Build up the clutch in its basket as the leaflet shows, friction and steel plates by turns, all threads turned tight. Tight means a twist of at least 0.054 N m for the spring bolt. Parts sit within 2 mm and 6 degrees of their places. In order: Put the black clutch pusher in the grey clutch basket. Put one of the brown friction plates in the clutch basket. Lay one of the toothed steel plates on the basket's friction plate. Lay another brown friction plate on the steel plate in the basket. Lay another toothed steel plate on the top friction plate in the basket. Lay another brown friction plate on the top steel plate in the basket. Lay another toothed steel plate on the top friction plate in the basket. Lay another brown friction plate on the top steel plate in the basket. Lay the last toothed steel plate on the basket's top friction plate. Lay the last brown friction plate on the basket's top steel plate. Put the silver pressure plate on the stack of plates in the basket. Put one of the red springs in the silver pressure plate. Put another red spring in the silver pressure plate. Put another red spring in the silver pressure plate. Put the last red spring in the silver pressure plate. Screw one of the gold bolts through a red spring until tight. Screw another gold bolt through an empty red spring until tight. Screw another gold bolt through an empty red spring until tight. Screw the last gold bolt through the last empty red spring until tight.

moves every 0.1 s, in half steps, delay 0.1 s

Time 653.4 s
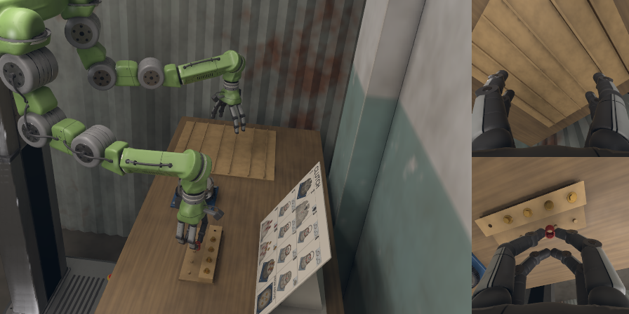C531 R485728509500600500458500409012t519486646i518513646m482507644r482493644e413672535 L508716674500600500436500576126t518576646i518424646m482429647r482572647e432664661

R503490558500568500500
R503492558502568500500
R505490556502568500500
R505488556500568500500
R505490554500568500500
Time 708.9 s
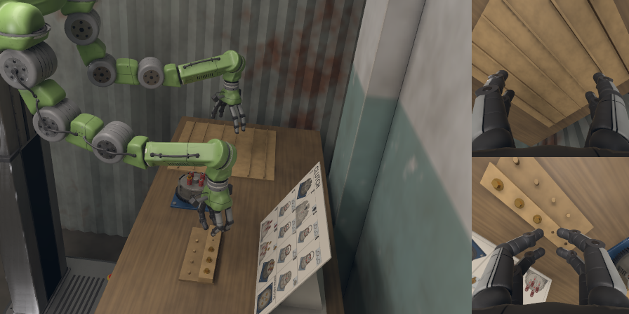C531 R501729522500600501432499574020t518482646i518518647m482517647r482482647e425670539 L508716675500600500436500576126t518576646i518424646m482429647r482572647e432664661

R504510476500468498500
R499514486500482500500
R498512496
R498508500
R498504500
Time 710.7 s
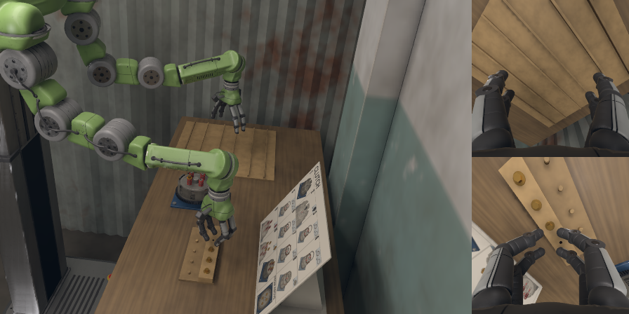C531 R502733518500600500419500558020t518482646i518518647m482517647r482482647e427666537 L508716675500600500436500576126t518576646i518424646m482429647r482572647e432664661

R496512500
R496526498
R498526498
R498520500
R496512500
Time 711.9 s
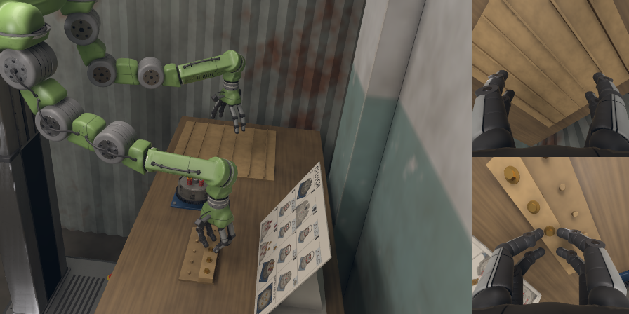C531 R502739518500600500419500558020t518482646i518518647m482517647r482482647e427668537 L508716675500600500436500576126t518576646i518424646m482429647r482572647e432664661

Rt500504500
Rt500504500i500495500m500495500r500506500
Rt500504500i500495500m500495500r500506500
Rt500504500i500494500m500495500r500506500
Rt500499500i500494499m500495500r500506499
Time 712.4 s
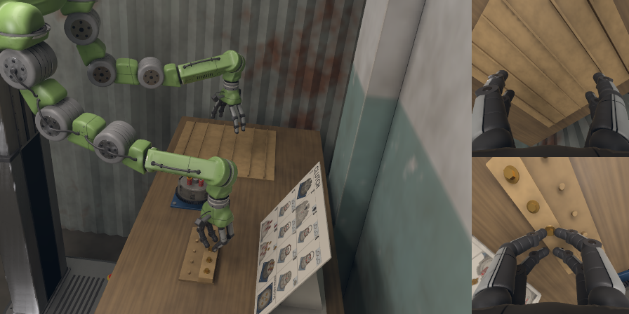C531 R502739518500600500419500558009t518488646i518513647m482511647r482491647e427668537 L508716675500600500436500576126t518576646i518424646m482429647r482572647e432664661

Ri500499500m500495500
Rt500503499i500496498m500498499
Rt500508497i500492496m500493496r500508496
Rt500511496i500485494m500487493r500514493
Rt500511496i500484493m500486493r500515493
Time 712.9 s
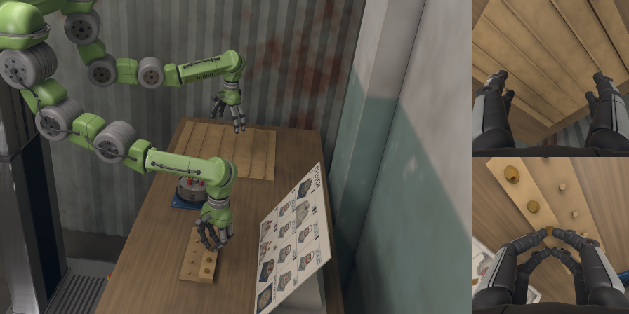C531 R502739518500600500419500558006t518489646i518511646m482507646r482495646e427668537 L508716675500600500436500576126t518576646i518424646m482429647r482572647e432664661

Rr500514493
R498496500
R498492500
R498486500
R496480500
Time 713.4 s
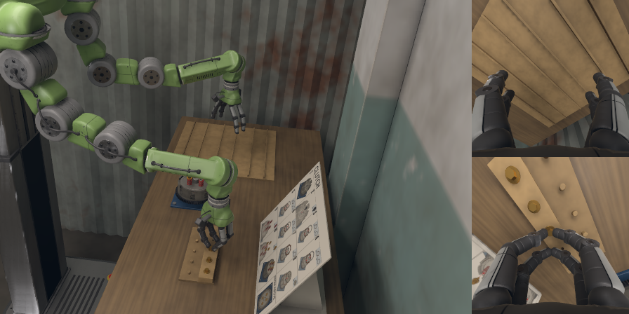C531 R502738518500600500419500558005t518490646i518511646m482507646r482496646e427668537 L508716675500600500436500576126t518576646i518424646m482429647r482572647e432664661

R496474500
R496468502500498500500e502482500 Le504500500
R493460513500486500500
R486456529500472500500
R478464548500454500500
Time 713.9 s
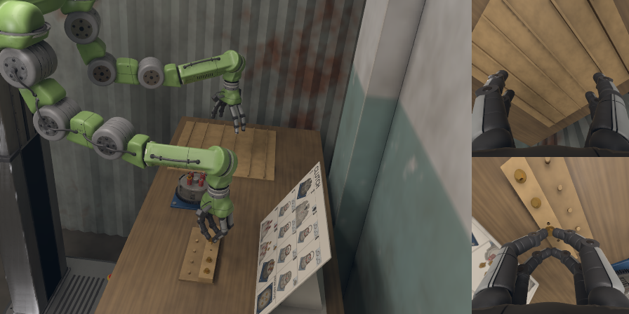C531 R501730520500600500415500552005t518490646i518511646m482507646r482496646e426666537 L508716675500600500436500576126t518576646i518424646m482429647r482572647e432664661

R473472563500438500500
R470478571500430502500
R468478571500430502500
R468480567500430502500
R469480565500430500500
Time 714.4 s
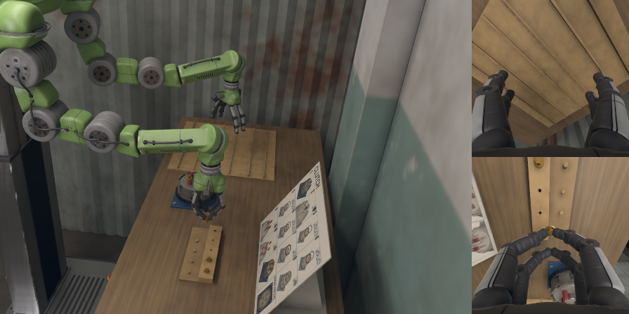C531 R494723537500600500400500497005t518490646i518511646m482507646r482496646e418666545 L508716675500600500436500576126t518576646i518424646m482429647r482572647e432664661

R469480565500430502500
R469480563502430502500
R469480561502430502500
R471480561500430500500
R473482559500430500500
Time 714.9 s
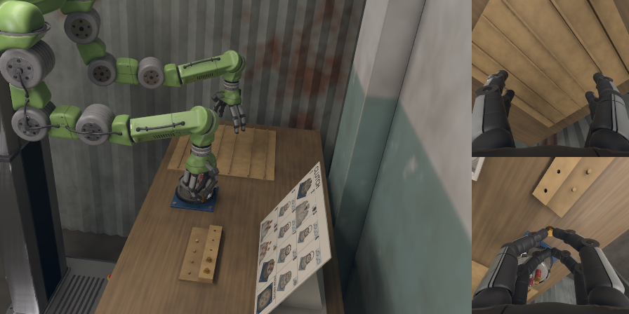C531 R487718554500600500423500436005t518490646i518511646m482507646r482496646e410664552 L508716675500600500436500576126t518576646i518424646m482429647r482572647e432664661

R473484559500430502500
R473486559502430502500e490498519
R475488556502430502500e491508517
R477490554500430500500e493508517
R479492556500430500500e494508519 Le504498500
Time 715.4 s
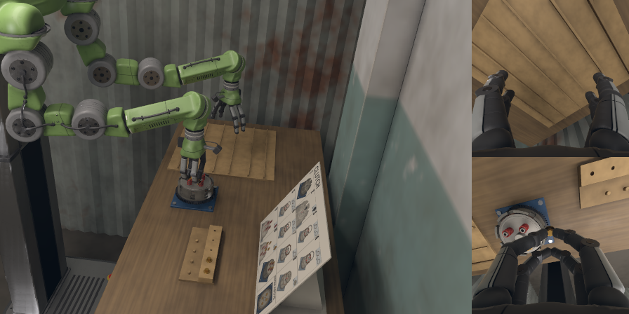C531 R480714570500600500478500403005t518490646i518511646m482507646r482496646e405663557 L508716675500600500436500576126t518576646i518424646m482429647r482572647e432665661

R479496556502430500500e498504518
R479500556502430502500e498498518
R482498552500434500500
R486500547500440500500
R487506539502452502500
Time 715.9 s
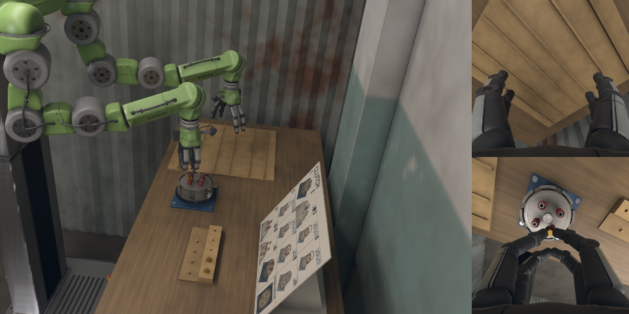C531 R475714584500600499540499408005t518490646i518511646m482507646r482496646e402663562 L508716675500600500435500576126t518576646i518424646m482429647r482572647e432664661

R492512529502464500500
R495516514500480500500
R494514503
R496508498
R498506498
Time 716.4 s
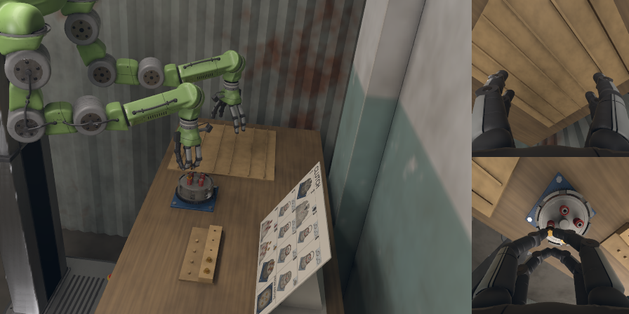C531 R474717590499600499559500419005t518490646i518511646m482507646r482496646e402663564 L508716675500600500436500576126t518576646i518424646m482429647r482572647e432664661

R498502498
hold
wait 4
R498500496
hold
hold
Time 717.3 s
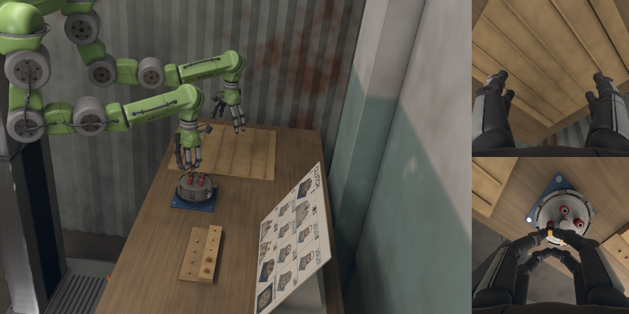C531 R474718590499600500559500419005t518490646i518511646m482507646r482496646e402664564 L508716675500600500436500576126t518576646i518424646m482429647r482572647e432664661

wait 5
R496500498500500498500
R496502498
R498504498
R498506498
R498508498
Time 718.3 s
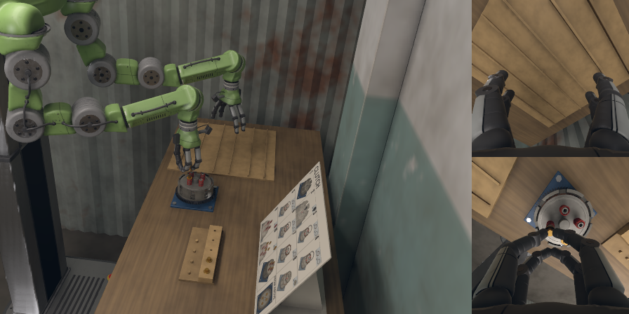C531 R474719590500600499559499419005t518490646i518511646m482507646r482496646e401664564 L508716675500600500436500576126t518576646i518424646m482429647r482572647e432664661

R498508500
R498506500
R498504498
hold
hold
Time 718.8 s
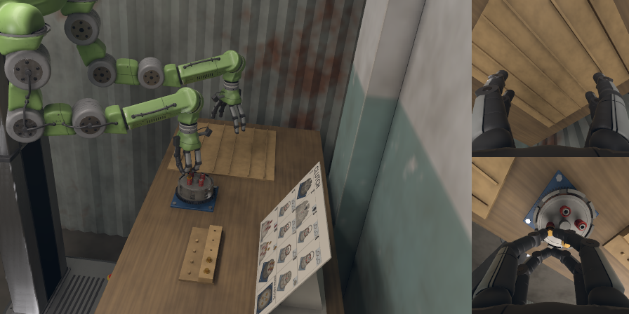C531 R474721590500600499559499419005t518490646i518511646m482507646r482496646e401665564 L508716675500600500436500576126t518576646i518424646m482429647r482572647e432664661

hold
R496500500498518502500i500486494m500487494
R496498504498542504500
R495498508499572506500i500487495m500488495r500512494
R495498512499598506500
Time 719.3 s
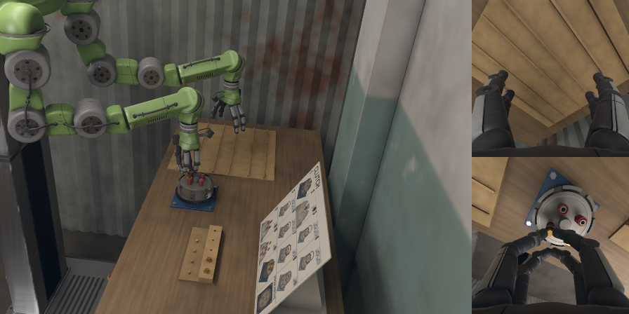C531 R474721591498600499541500409005t518489647i518511646m482507646r482496646e402666564 L508716675500600500436500576126t518576646i518424646m482429647r482572647e432664661

R497500514501610506500
R501500512503612506500
R503500512503612506500
R507500509504612506500
R509500507504612504500
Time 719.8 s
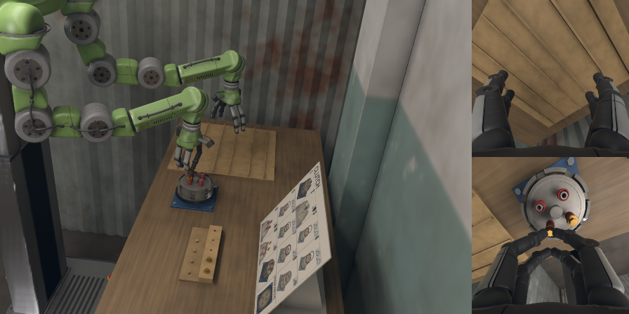C531 R474720595493600504444500417005t518490647i518511647m482507646r482495646e406670566 L508716675500600500436500576126t518576646i518424646m482429647r482572647e432664661

R510500505502614502500
R512500503500614500500
R512500499500614500500
R512500497500612500500
R511500493500612498500
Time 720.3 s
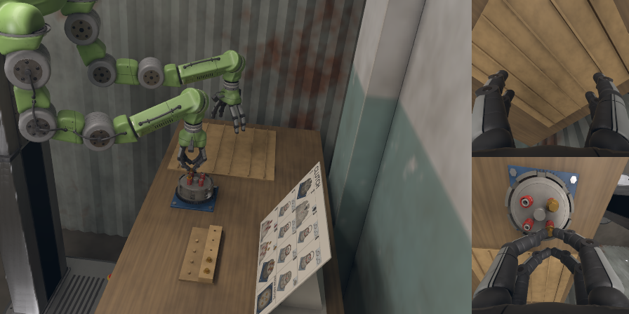C531 R478720597500600510400500507005t518489647i518511647m482507646r482495646e407677566 L508716675500600500436500576126t518576646i518424646m482429647r482572647e432664661

R511500491500612498500
R509502487500614500500
R507502485500614500500
R505502484500612500500
R502502482500612500500
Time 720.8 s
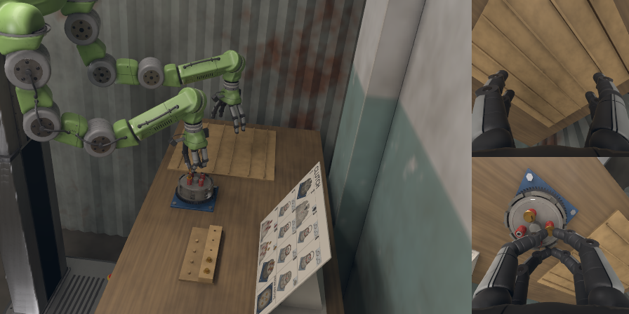C531 R482720594509600504456500590005t518490647i518511647m482507646r482495646e407683566 L508716675500600500436500576126t518576646i518424646m482429647r482572647e432664661

R498502482500614500500
R494502482498614500500
R492502483498608500500
R493502487500588500500
R493502489500564500500
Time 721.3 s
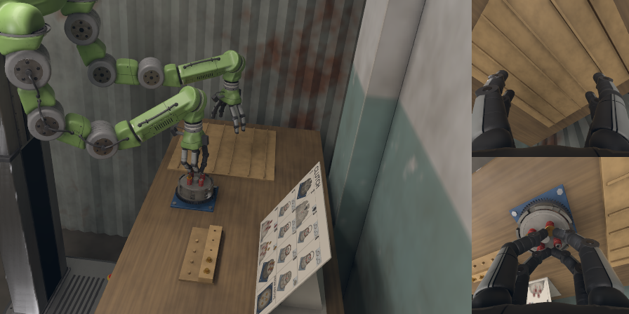C531 R481721590508600495553500585005t518490647i518511647m482507646r482495646e408685567 L508716675500600500436500576126t518576646i518424646m482429647r482572647e432664661

R493502493498536500500
hold
hold
R498502498500490500500t500507497i499490496m500491496r500509496
R500502500500476500500t500502499i500497499m500497499r500503499
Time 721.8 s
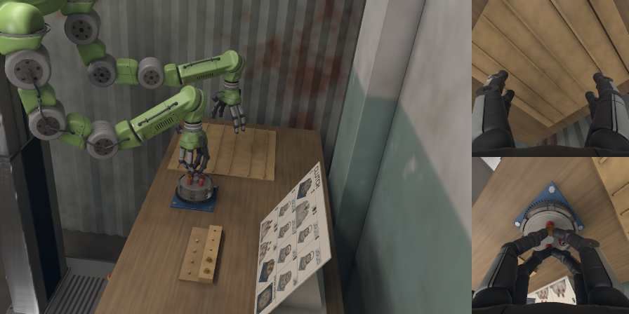C531 R481721589507600493570500571005t518490647i518511647m482507646r482495646e409685568 L508716675500600500436500576126t518576646i518424646m482429647r482572647e432664661

R500500502500450500500t500499500i500501500m500501500r500499500
R503498506498426500500t500499500i500502500m500501500r500499500e496488498 Le502502500
R501498510498402500500t500498500i500502500m500502500r500498500
R499498514500388500500t500497500i500502500m500502500r500498500
R497500514502384500500t500496500i500504500m500506500r500494500
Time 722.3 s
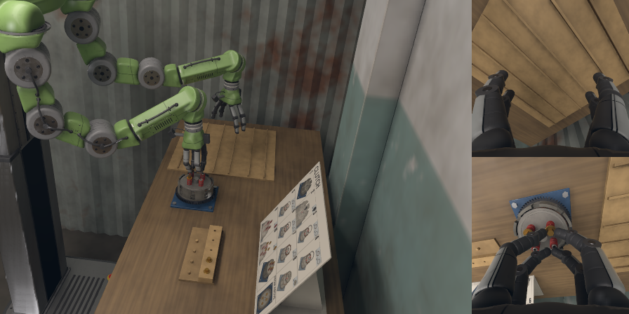C531 R482721592509600498515501599011t518487647i518514647m482509646r482493646e408684567 L508716675500600500436500576126t518576646i518424646m482429647r482572647e432664661

R495498514502382500500m500506500r500492500
R491498513500382500500t500499500i500501500
R487498511500382498500
R485498509502382500500
R484498505500382500500
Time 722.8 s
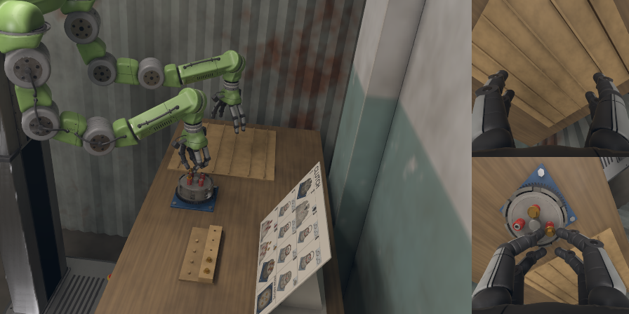C531 R480721596506600508419500559016t518484647i518516647m482515646r482485646e407681566 L508716675500600500436500576126t518576646i518424646m482429647r482572647e432665661

R482498502500382500500
R482498500500382500500
R482498496502382500500
R481498492502380500500
R485498489500382500500
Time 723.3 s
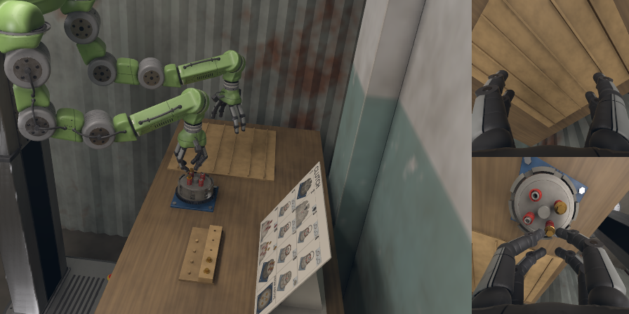C531 R476720596495599509411500455016t518484647i518516647m482515646r482485646e407675566 L508716675500600500436500576126t518576646i518424646m482429647r482572647e432665661

R487498487500382500500
R491498485500382500500
R492500483500382500500
R496500482500382500500
R498500482502384500500
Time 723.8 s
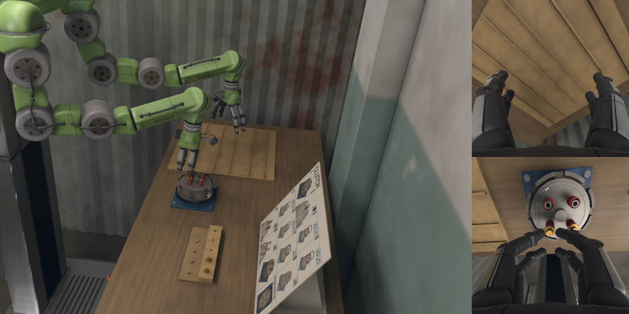C531 R473721592490599500499500400016t518484647i518516647m482515646r482485646e407667566 L508716675500600500436500576126t518576646i518424646m482429647r482572647e432665661

R501500486502406500500
R501500490500432500500
R501498494500464498500
R500498496500488498500
hold
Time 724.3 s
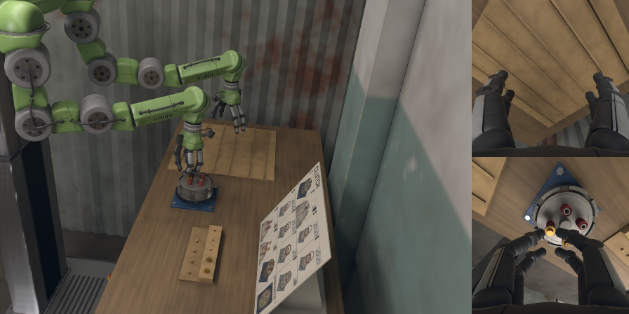C531 R474721590492600494559500419016t518484647i518516647m482515646r482485646e407663566 L508716675500600500436500576126t518576646i518424646m482429647r482572647e432665661

hold
Rt500503500i500496500m500498500r500502500
Rt500505500i500494500m500496500r500505500
Rt500505500i500494500m500496500
Rt500500499i500494499m500495500r500505500
Rt500500499i500499499m500495500r500505500
Rm500495500r500505500
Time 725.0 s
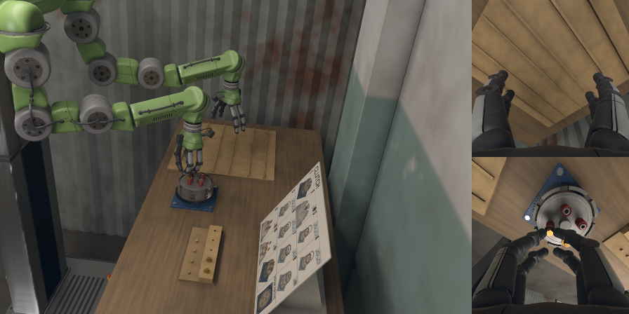C531 R474721590492600494559500419009t518487647i518512648m482511646r482489646e406663566 L508716675500600500436500576126t518576646i518424646m482429647r482572647e432665661

Rm500495500r500505500
Rt500502499i500496499m500498499r500502499
Rt500505498i500491497m500494497r500506497
Rt500508497i500486495m500489494r500511494
R496500498500502500500t500509497i500486494m500488494r500512494
R494500503500518500500
R494500504500540500500e506498499 Le504502500
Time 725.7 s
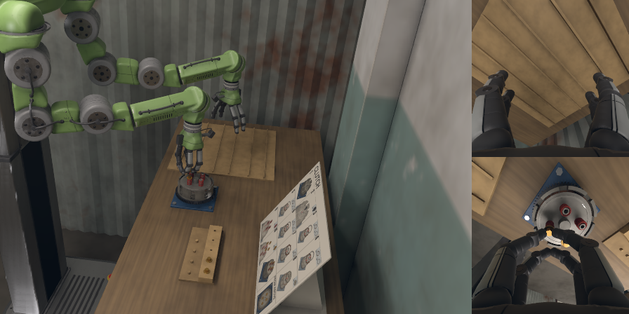C531 R474721590492600494558500419006t518488646i518510646m482506646r482494646e406663566 L508716675500600500436500576126t518576646i518424646m482429647r482572647e432665661

R493500509500572500500
R493500513502598500500 Le504494500
R497500514502610500500
R499500514502612502500
R503500514500612500500
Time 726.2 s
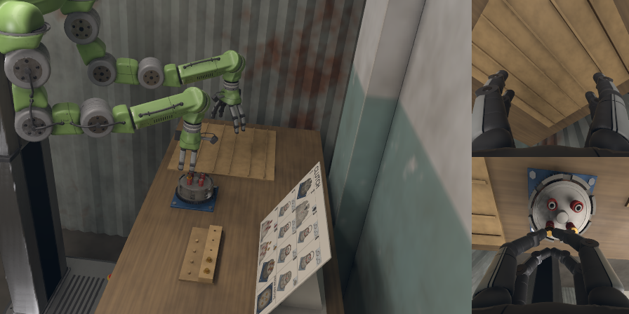C531 R473721592491600501492500400006t518488646i518510646m482506646r482494646e407666566 L508716675500600500435500576126t518576646i518424646m482429647r482572647e432664661

R505500512500612500500
R509500509500612500500
R511500507502614500500
R512500505500612500500
R514500501500612500500
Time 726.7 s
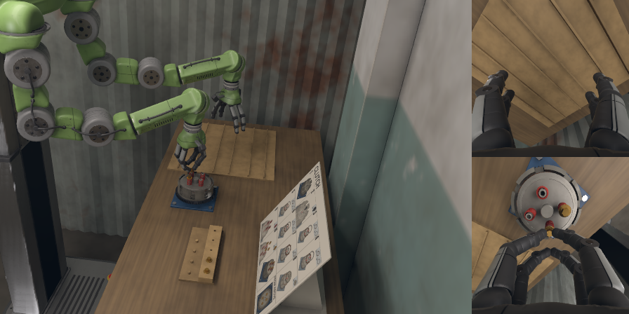C531 R476721596496600509410500456006t518488646i518510646m482506646r482494646e407674566 L508716675500600500436500576126t518576646i518424646m482429647r482572647e432664661

R514500497500612498500
R514500495500614498500
R513500491500614500500
R511500487500612500500
R509500485500612498500
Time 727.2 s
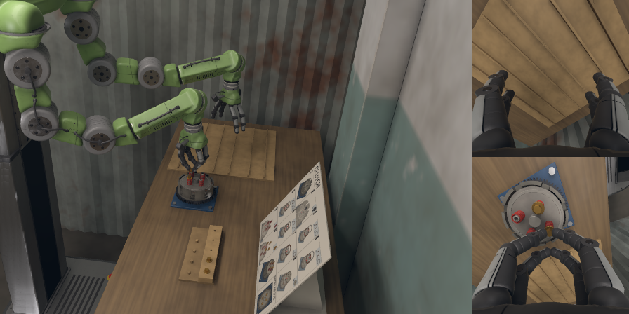C531 R480721596505600508417500556006t518488646i518510646m482506646r482494646e407681566 L508716675500600500436500576126t518576646i518424646m482429647r482572647e432664661

R507500483500614498500
R502500482500614500500
R500500480500612500500
R496500480500612500500
R492500483500608500500
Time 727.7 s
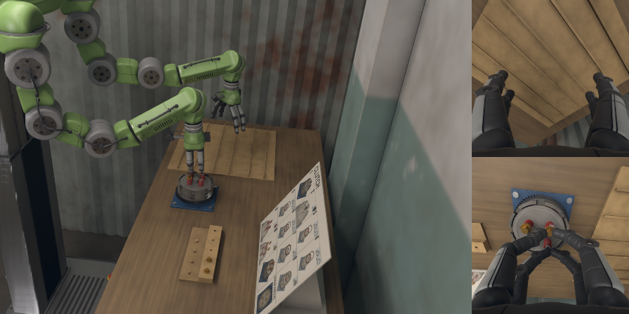C531 R482721592509600500507500600006t518489646i518510646m482506646r482494646e408684567 L508716675500600500436500576126t518576646i518424646m482429647r482572647e432664661

R493500487498590500500
R493500489498566500500
R493500493500534500500
R496500494500510500500
R498500496
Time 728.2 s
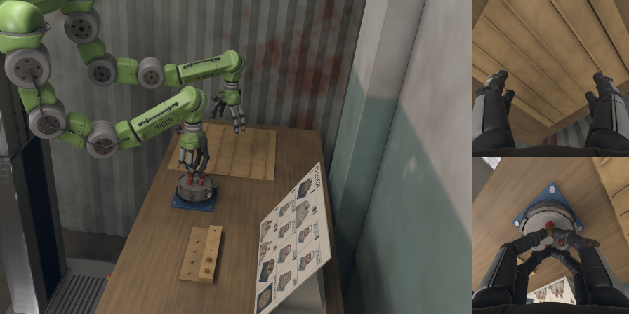C531 R481721589507600493570500571006t518489646i518511646m482506646r482494646e409685567 L508716675500600500436500576126t518576646i518424646m482429647r482572647e432664661

hold
Rt500506497i500490496m500492496r500509496
R498500498500490500500t500502499i500496499m500497499r500503499
R500500500500476500500t500499500i500501500m500501500r500499500
R500498502500450500500t500499500m500501500
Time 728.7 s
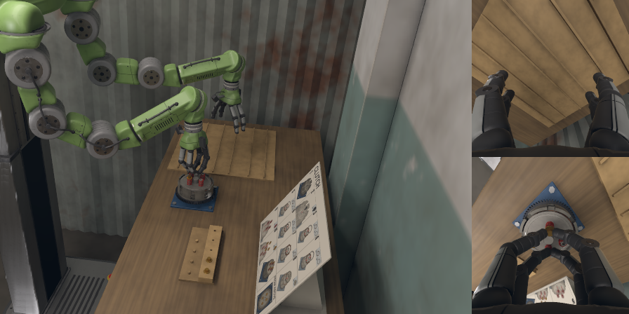C531 R481721589507600494569500572006t518489646i518511646m482506646r482494646e409685567 L508716675500600500436500576126t518576646i518424646m482429647r482572647e432664661

R503498506500426500500t500498500i500502500m500502500r500498500
R501498510500404500500t500497500i500502500m500502500r500498500
R499498514500390498500t500497500i500503500m500503500r500497500
R497498514500384498500t500499500
R495498514500382500500i500501500m500505500r500495500
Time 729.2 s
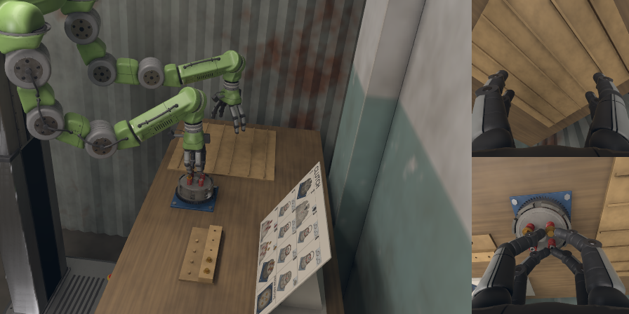C531 R482721592509600500505500600014t518485646i518514647m482509646r482491646e408684567 L508716675500600500436500576126t518576646i518424646m482429647r482572647e432664661

R491498513500380500500r500495500
R489498511500382500500m500504500
R485498507500382500500r500497501
R482498506502382500500m500502501
R482498504502382500500
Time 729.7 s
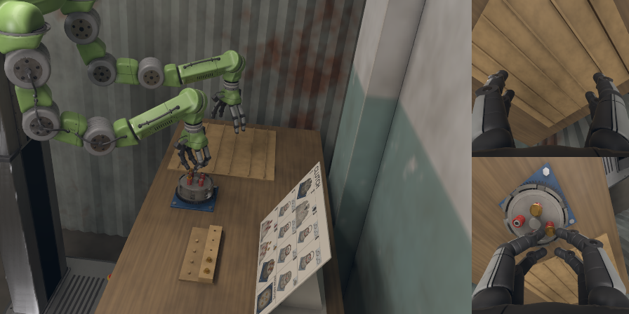C531 R480721596505600508413500550015t518485646i518516647m482514646r482486646e407681566 L508716675500600500436500576126t518576646i518424646m482429647r482572647e432664661

R482498500500382500500
R482498496500382500500
R483500491500382500500
R485498489502382500500
R487498487502382500500
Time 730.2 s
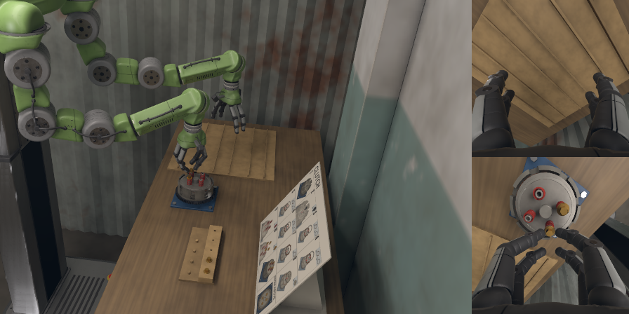C531 R475721596495600508416500446015t518485646i518516647m482516647r482485647e407674566 L508716675500600500436500576126t518576646i518424646m482429647r482572647e432664661

R490498483500382500500
R492498483500382500500
R496500482500382500500
R498502482500386500500
R501500486500406500500
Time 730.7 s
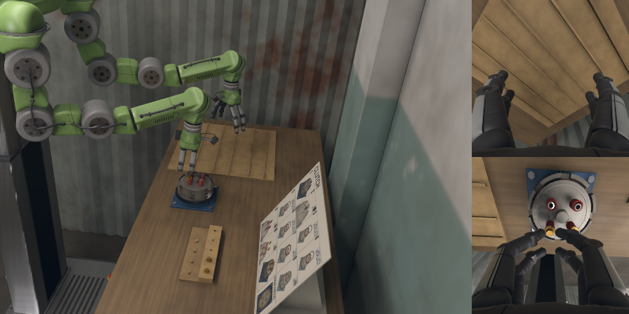C531 R473721592490599499510500400015t518485646i518516647m482516647r482485647e407666566 L508716675500600500436500576126t518576646i518424646m482429647r482572647e432664661

R501498490500432500500
R499498494500464500500
hold
R498500498502498498500
Re502488500
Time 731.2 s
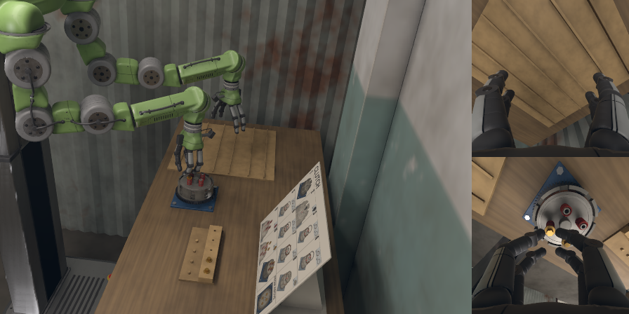C531 R474721590492599494559500419015t518485646i518516647m482516647r482485647e407663566 L508716675500600500436500576126t518576646i518424646m482429647r482572647e432664661

R498498498500500500500
hold
hold
Rt500502501i500496500m500497500r500504500
Rt500504501i500494500m500494500r500506500
Rt500505500
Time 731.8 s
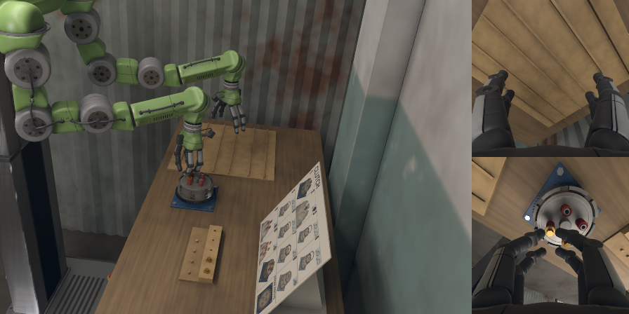C531 R474721590492600494559500419014t518485647i518515647m482515647r482485647e407662566 L508716675500600500436500576126t518576646i518424646m482429647r482572647e432664661

Rt500501500i500499500m500494500r500506500
Ri500499499m500494500r500506500
Rm500494500r500505500
Rt500505498i500493498m500496498r500504498
Rt500509497i500489496m500493496r500508496
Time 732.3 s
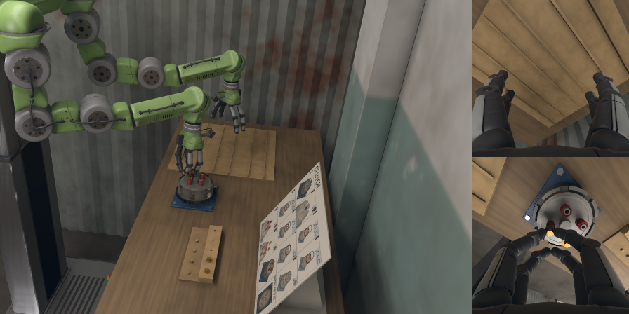C531 R474721590492600494559500419010t518487647i518513647m482507648r482493648e407662566 L508716675500600500436500576126t518576646i518424646m482429647r482572647e432664661

R496500498500504500500r500507495
R496500500500518500500t500509497i500488496m500492496r500508496
R494500503500540500500t500509496i500487495m500491495r500509495
R495500506500572500500t500510496i500486494m500490495r500511495
R495502510500598500500t501511495i500485494m500489494r500512494
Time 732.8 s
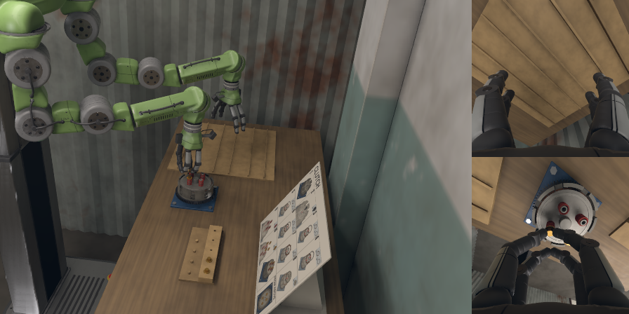C531 R474721591491600496541500409006t518489647i518511647m482506646r482494646e407663566 L508716675500600500436500576126t518576646i518424646m482429647r482572647e432664661

R497502512500610500500
R499500514500612500500
R503500514500614500500
R505502512502614500500e500524498
R509502509502612500500
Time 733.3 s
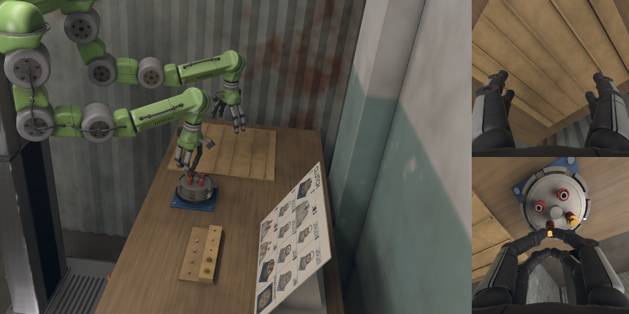C531 R474721595492600505443500418006t518489647i518511647m482506645r482495645e407670566 L508716675500600500436500576126t518576646i518424646m482429647r482572647e432664661

R511500507500612500500
R512500503500614500500
R514500501500614500500
R514500497500612500500
R514500495500612498500
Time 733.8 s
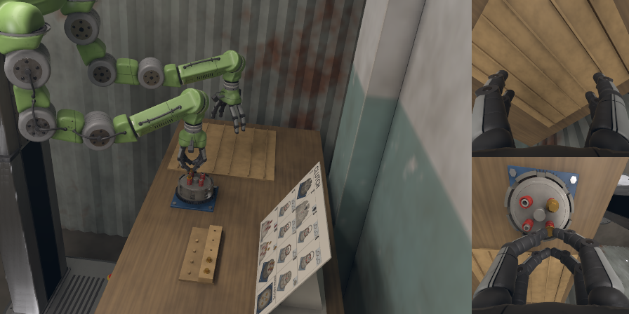C531 R478721597500600509400499507005t519489647i518511647m482506645r482495645e407677566 L508716675500600500436500576126t518576646i518424646m482429647r482572647e432664661

R511502491500614498500
R509502489500612498500
R509502485500612500500
R507502483500614500500
R502500482500614498500
